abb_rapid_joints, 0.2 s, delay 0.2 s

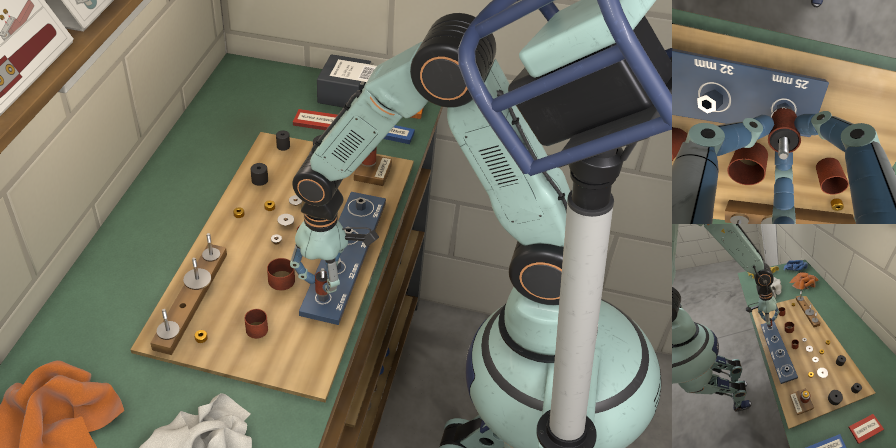R joints 5 18 125 1 31 -76, 374 -34 86, -1 0 -100, 34 94 -1, 23, tips 0 -19 145, 18 10 145, -17 10 145. Torso joints 287. Base. Camera 47 1005 1268, 20 -69 -69, -96 -28 0
MoveAbsJ [4.9,18.1,124.7,0.7,30.7,-75.8], vmax, fine, tool0;
g_MoveTo 23.4;
Set_thumb [0.0,-19.4,145.4];
Set_index [17.5,9.6,145.2];
Set_middle [-17.2,9.7,145.4];
Set_torso [287.5];
Set_base [0.0,0.0,0.0];

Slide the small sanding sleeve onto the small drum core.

g_MoveTo 31.2;
Set_thumb [0.0,-24.1,145.7];
Set_index [21.3,11.9,145.6];
Set_middle [-21.4,12.0,145.8];
